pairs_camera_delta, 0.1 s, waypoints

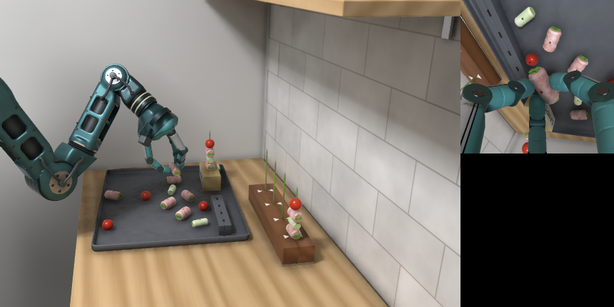R -132 25 1193, 34 83 45, -73 -6 68, 15, tips 0 -12 150, 20 12 153, -11 6 150. Base. Camera 587, 1 -94 -35

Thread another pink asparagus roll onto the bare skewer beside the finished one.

position x=+37 y=-18 z=-19 rotation rx=+0.2 ry=-2.3 rz=-1.0 grip=-14 thumb thumb_x=+0 thumb_y=+3 thumb_z=-2 index index_x=-12 index_y=-8 index_z=-6 middle middle_x=+6 middle_y=-3 middle_z=-3 | base forward=+0 left=+0 turn_left=+0.0
